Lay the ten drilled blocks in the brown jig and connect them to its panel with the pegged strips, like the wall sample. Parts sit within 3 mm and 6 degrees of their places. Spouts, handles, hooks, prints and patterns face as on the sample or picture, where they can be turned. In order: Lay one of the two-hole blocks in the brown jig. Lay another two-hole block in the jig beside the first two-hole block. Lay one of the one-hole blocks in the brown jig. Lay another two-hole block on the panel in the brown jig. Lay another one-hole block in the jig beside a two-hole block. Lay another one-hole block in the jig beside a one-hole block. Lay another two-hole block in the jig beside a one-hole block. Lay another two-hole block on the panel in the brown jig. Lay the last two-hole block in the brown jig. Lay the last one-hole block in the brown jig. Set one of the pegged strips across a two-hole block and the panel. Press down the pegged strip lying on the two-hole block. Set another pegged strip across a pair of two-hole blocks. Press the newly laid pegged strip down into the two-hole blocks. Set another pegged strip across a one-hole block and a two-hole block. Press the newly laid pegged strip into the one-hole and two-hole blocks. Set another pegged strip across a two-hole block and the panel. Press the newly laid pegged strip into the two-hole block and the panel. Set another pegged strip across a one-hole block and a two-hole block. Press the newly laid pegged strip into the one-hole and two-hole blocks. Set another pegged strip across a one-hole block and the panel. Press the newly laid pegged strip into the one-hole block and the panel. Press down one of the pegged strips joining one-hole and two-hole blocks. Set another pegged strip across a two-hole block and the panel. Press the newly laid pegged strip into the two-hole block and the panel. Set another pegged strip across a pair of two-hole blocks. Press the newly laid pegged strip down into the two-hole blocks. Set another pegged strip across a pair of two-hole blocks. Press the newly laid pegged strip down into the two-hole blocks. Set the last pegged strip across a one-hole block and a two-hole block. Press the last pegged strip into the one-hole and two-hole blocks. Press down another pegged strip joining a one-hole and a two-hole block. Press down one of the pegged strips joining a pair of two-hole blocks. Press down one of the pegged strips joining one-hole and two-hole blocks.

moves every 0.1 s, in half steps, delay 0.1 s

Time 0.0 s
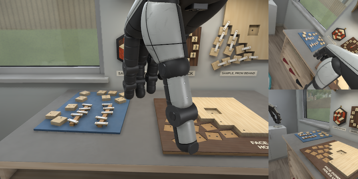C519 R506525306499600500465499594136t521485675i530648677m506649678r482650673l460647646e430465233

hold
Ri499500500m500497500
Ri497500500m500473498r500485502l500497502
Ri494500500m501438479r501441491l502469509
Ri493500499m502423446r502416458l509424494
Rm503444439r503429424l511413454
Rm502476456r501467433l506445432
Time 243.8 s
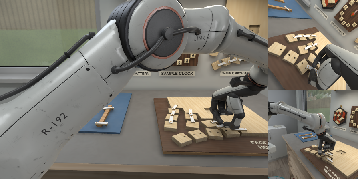C519 R584583387502600493477507597000t524551655i526580657m509564589r486561579l469559572e504500315

R496498502
hold
hold
hold
R497508498506496502500
R498516496510494503500
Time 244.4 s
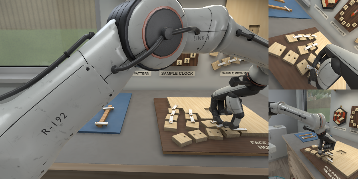C519 R583583388502600494477507597000t524551655i526580657m509564589r486561579l469559572e504500315

R501516496509494502500
R498508499504498501500
R497508500
R498508499
hold
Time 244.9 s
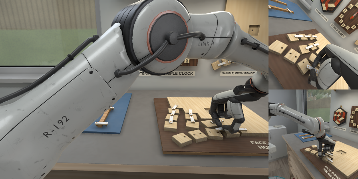C519 R583587388501600499474501596000t524551655i526580657m509564589r486561579l469559572e506501314

R497504498
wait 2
Rt501505498i501495498
Rt500502499i500498499
Rt500499500i500501500
Rt500498500i500502500
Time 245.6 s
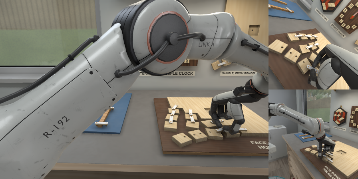C519 R583587387501600499474501596000t524551655i526580657m509564589r486561579l469559572e506501314

Rt500497500i500503500
Rt500497500i499503500
Ri499504500m500499504r500499502l500499502
Rt501500500m500499508r500495505l501497507
Rt500501500i500501500m500499508r500499507l501498505
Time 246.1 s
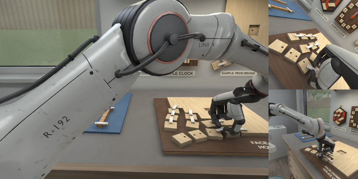C519 R583587387500600499474501596005t524548655i525584657m509563591r486560580l469559573e506501314

R501490498m500500509r500499505l501498508
R508484496498500499500m500500503r500502506
R523488487496500499500m500500503l501499506
R535498482496500499500m500500503r500500503l501500503
R527506485r500499502l501500502
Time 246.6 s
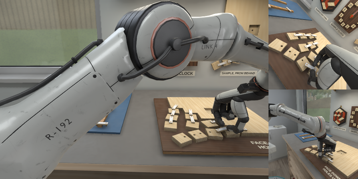C519 R587585385501600497474503596004t524549655i525585657m509562600r486560590l470556583e507503314

R507510495498500499500m500500503r500499502
R498514499m499500503r500499502
R498518499r500499502
R498524496i500501500m500500502
R499528494r500499501
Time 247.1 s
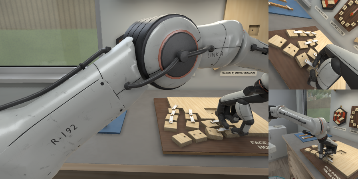C519 R590588385501600497474503596002t524549655i526583655m509562605r486558593l470556584e510507315

R499524494i499502502
Ri499502504
R499510494i498503505
R498496496
R492484497i498503505
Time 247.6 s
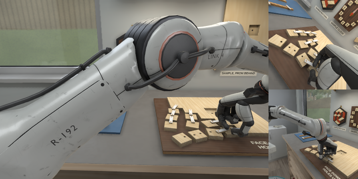C519 R590587384501600497474503596003t524549655i525584656m509562605r486557593l470556584e510507314

R484476495i499503504
R463480489i499501501
R450492483i500499498
R457504487i501498497
R479510494
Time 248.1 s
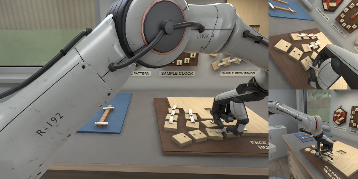C519 R581585381502600496474504596004t524549655i525586657m509562605r486557593l470556584e502496312

R494518498
R497520498
R498520496
R498524496
R499524494
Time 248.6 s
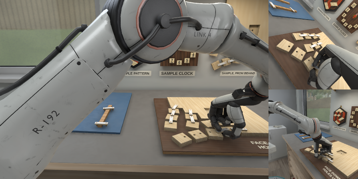C519 R581588382502600497474504596002t524549655i526583654m509562605r486557593l470556584e503496312

Ri499503504
Ri498503505
Ri498504505
R498520493i498504506
R498510496i498505506
R498498496i498505506
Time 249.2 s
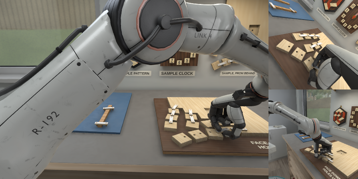C519 R581588382501600498474503596002t524549655i526583655m509562605r486557593l470556584e503497312

R498488499
R497480500t500498500i498506504
R485476503i499505502
R468474505500502500500i500500498
R440484512500504500500i501497497
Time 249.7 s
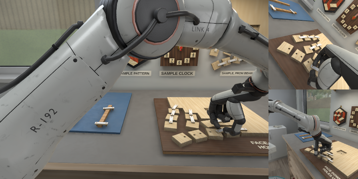C519 R578583382501600496474504597007t524547655i524589660m509562605r486557593l470556584e500493311

R416492516500506500500i501497497
R401494519502508501500
R396496520503510500500
R394498519502508501500
R396498520502508501500
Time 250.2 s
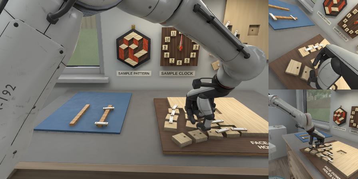C519 R555582386501600497481503598006t524547655i525587657m509562605r486557593l470556584e485481309

R394498521502508501500
R393498520502508501500
R394498519502508501500
R394498519502508501500
R393498520502508501500
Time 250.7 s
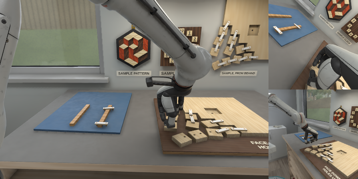C519 R524582392501600498490502599006t524547655i525587657m509562605r486557593l470556584e462470302

R392498522503508502500
R396498520503508502500
R396498520500508503500
R396498520500508503500
R396498520503508502500
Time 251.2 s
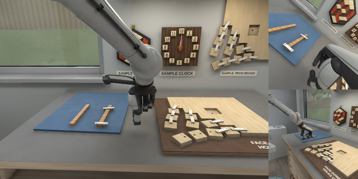C519 R495582398499600499498501600006t524547655i525587657m509562605r486557593l470556584e448466294

R393498520503508502500
R396500520502508501500
R404504519502508501500
R414508516503508502500
R439514510
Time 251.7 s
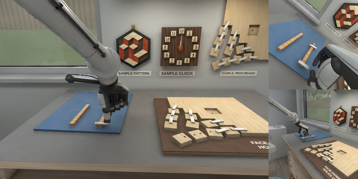C519 R471583403499600500506500600006t524547655i525587657m509562605r486557593l470556584e442465288

R465518506502502501500
R486514502500502503500
hold
hold
hold
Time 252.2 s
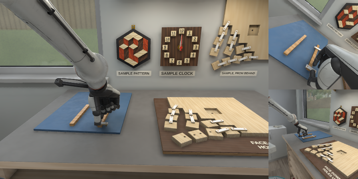C519 R464586404498600501508500600006t524547655i525587657m509562605r486557593l470556584e442465289

hold
hold
R503500500
hold
hold
hold
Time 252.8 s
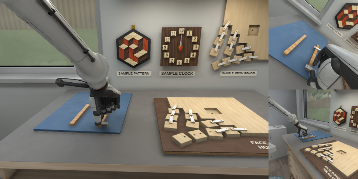C519 R464586404498600501508499600006t524547655i525587657m509562605r486557593l470556584e442465289

R501506506
R501512511501502498500
R503516510
R500514503
R500512500
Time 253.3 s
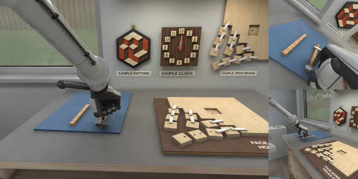C519 R465589406498600501509499600006t524547655i525587657m509562605r486557593l470556584e443465291

R500508500
hold
hold
hold
Rt500504500i500494500
hold
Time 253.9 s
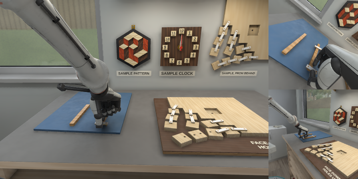C519 R465591406498600501509499600005t524547655i525586657m509562605r486557593l470556584e443465293

Rt500504500i501494500
Rt500503500i501494499
Rt500503500i501494499
Rt500499500i500499500
Rt500501498i500497498m500500499r500500499
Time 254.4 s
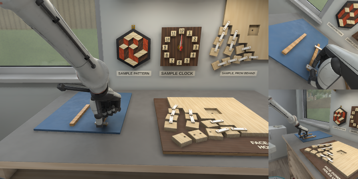C519 R465591406498600501509499600000t524551656i526579658m509562605r486557593l470556584e443465293

Rt501504497i501496497m500500496r500501496l500500497
Rt501506497i501494497m500499495r500500496l501500496
Ri501495497m500500495r500500496
Rt501507497i501494497m500500495r500500496l501501496
Rm500500496r500500496
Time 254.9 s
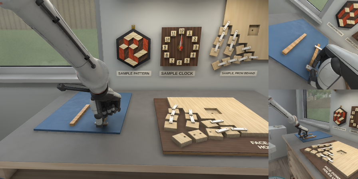C519 R465591406498600501509499600000t524550655i526579657m509562600r486557589l470556580e443465293

Rm500500496r499501496l500501497
Rm500500496r499501496l500501497
hold
R501490498m500500496r500501496l500501497
R501472498
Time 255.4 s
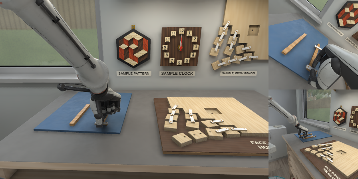C519 R465590406498600501509499600000t524550655i526579657m509562593r486558583l469558575e443465292

R519456495500498500500m500501497r500501497l500501497
R549450490500496500500m500502498r500502498l500501498
R579460483498494499500
R596476481498494499500
R603490479498494499500
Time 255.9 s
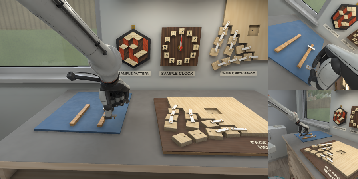C519 R477580403499600501505499600000t524550655i526579657m509564590r486560580l469559572e443465288

R606498479498494499500
R608500478498494499500
R607502477498494499500
R607502477500494497500
R607500477500494497500
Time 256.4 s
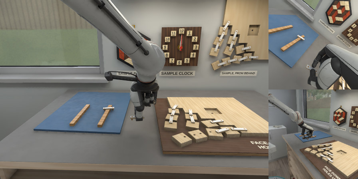C519 R509579397499600501498499600000t524550655i526579657m509564590r486560579l469559572e453467297

R603500479500494497500
R606500479500494497500
R604500477500494497500
R604500477500494497500
R606500479500494497500
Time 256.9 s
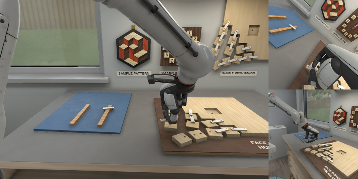C519 R538579392501600502492498600000t524550655i526579657m509564590r486560579l469559572e469472304

R606500479500494497500
R600502479500494497500
R596504478500496497500
R575510482500496497500
R546516490
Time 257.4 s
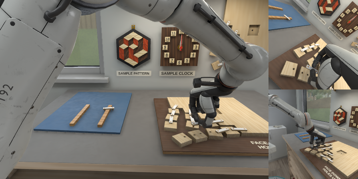C519 R564581387501600502486499599000t524550655i526579657m509564590r486560579l469559572e487482308

R521516496
R506508499
hold
hold
hold
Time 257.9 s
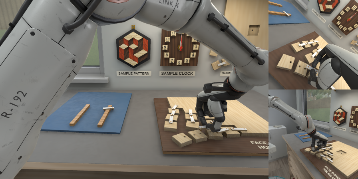C519 R567583386502600501486499599000t524550655i526579657m509564590r486560579l469559572e490484309

R498498499
R497498498
hold
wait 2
R498506499
R497514498
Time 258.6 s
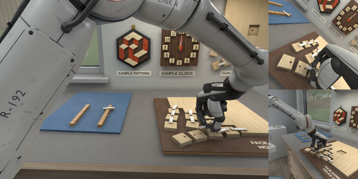C519 R567583386502600502486499599000t524550655i526579657m509564590r486560579l469559572e489484309

R497514498
R498510499
R498508499
R497508500
hold
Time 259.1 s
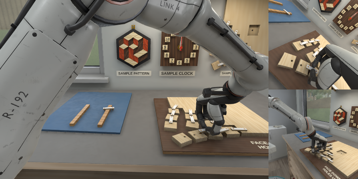C519 R567587386502600502486499599000t524550655i526579657m509564590r486560579l469559572e490484309

hold
hold
hold
Rt501506498i500496498m500500499r499501500
Rt500502499i500499499m500500499r500501500
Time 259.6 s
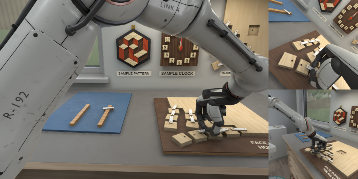C519 R567587386502600501486499599000t524550655i526579657m509564590r486560579l469559572e490484309

Rt500499500i500501500m500500501r500499500
Rt500498500i500501500m500500501r500499500
Rt500497500i500502500
Rt500497500i499505500m500499505r500499503l500499502
Rt501500500m500499508r500498509l501497508
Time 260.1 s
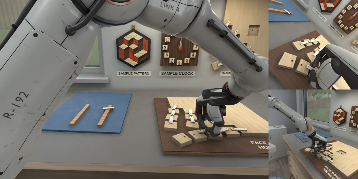C519 R567587386502600501486499599003t524547655i526581657m509564591r486559580l469559573e490484309

Rm499500508l500499506
R498498499m499501506r500499505l501499503
R502492497498500499500m500500503r500500503l501498504
R508486493497500500500m500500503r500500503l501498504
R521486486493500499500m500500503l501499505
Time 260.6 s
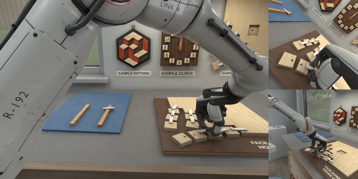C519 R568586385503600501486500599004t525548655i525585657m509563600r486557589l470555580e490484309

R531496476491500498500m500500503r500500503
R524504483493500499500m500500503r500500503
R508512493l500500501
R498514499m500500502
R497516498m500499502
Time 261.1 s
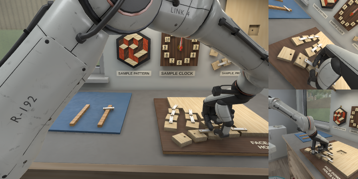C519 R573587382503600496486504599003t525548655i525584656m509563604r486557594l470555585e494487310

R497520498
R498526496
R498524496
Ri499503503
R497510495i499504504
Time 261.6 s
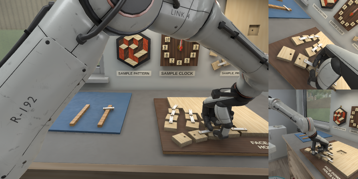C519 R573588382502600497486503599002t525548655i526582654m509562605r486557594l470555585e494488310

R497496495i499504505
R492484497i499504505
R482476496
R461480492
R446492488i500499498
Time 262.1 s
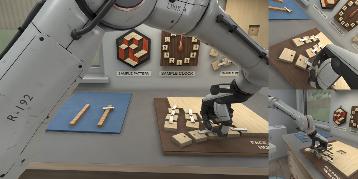C519 R569584381503600496486504599004t525549655i525587659m509562605r486557594l470555585e490484308

R456506491i500498498
R477512494500500500500
R492518497
R498518499
R498520499
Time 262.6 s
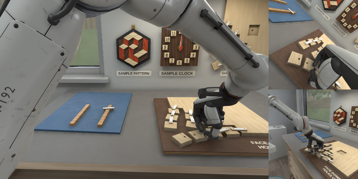C519 R563588380503600496487504599003t525548655i525584656m509562605r486557594l470555585e487481307

R498524496
R498524493
Ri499503503
Ri499503504
Ri499503505
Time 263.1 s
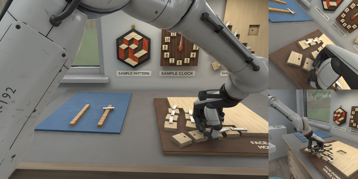C519 R563588380503600498487503599002t525549655i526583654m509562605r486557594l470555585e487482307

R497520495i499504505
R497510495i499504506
R497498495
R497488498i499504505
R496480502t500498500i499505504
R488476509i499504501
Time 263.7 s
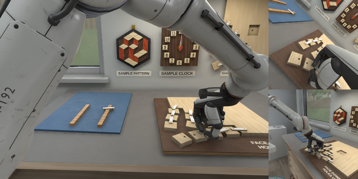C519 R563586380502600496487504599004t525549655i525587660m509562605r486557594l470555585e486481307

R475476516i500500498
R451484530i501498496
R430492544
R415496553502500501500i500499499
R411496555
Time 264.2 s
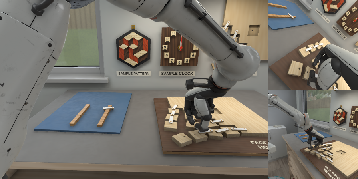C519 R551582387503600496487504599006t525546655i526587657m509562605r486557594l470555585e477476308

R412498553502500501500
R411498555503500502500
R410498557
R414498555
R410498557503500502500
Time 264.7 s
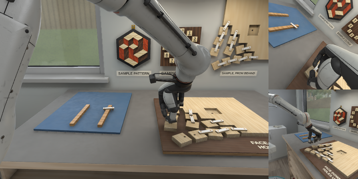C519 R528582402502600497487503599006t525547655i525587657m509562605r486557594l470555585e467473309

R411498555
R411498555503500502500
R411498555
R410498557503500502500
R411498555
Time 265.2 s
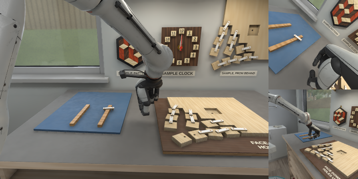C519 R504582418500600498487502599006t525547655i525587657m509562605r486557594l470555585e460472312

R412498553503500502500
R411498555
R413498556504500501500
R415500553504500501500
R422504548503500502500
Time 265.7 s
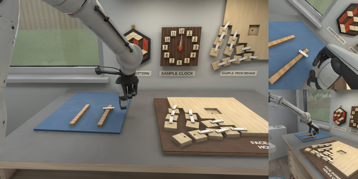C519 R480582433499600499487501599006t525547655i525587657m509562605r486557594l470555585e454472317

R430508544503500502500
R450514532
R471518518
R489514504
hold
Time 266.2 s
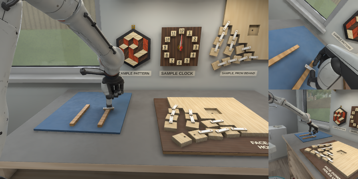C519 R466586442498600500487500599006t525547655i525587657m509562605r486557594l470555585e452474322

hold
hold
hold
hold
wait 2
R500504503502502501500
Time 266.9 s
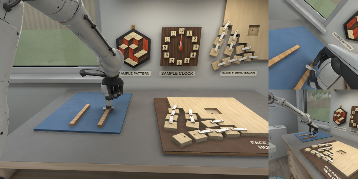C519 R466586442498600500487499599006t525547655i525587657m509562605r486557594l470555585e452474322

R501510508
R502514507
R500514503
R498510499
R500506497
